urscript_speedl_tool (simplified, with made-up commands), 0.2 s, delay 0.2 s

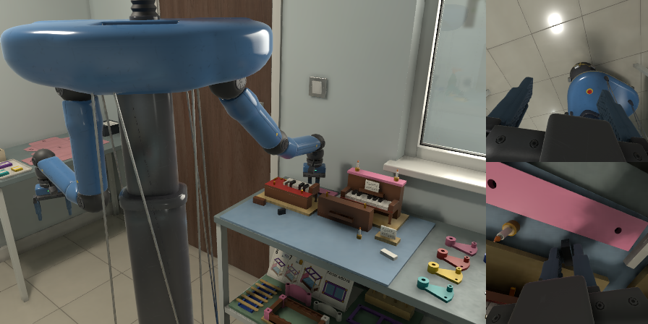R 300 796 1675, 0 100 0, 99 0 -13, 20. L -725 754 1406, 0 100 0, 92 0 38, 94. Base. Camera 1563, 0 37 93, 100 1 0

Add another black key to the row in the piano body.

right: speedl(in_tool([0.000, 0.000, 0.000, 0.00, 0.00, 0.00]), a=5)
right: rq_move(236)
left: speedl(in_tool([0.000, 0.000, 0.000, 0.00, 0.00, 0.00]), a=5)
left: rq_move(0)
set_base([0.000, 0.000, 0.00])
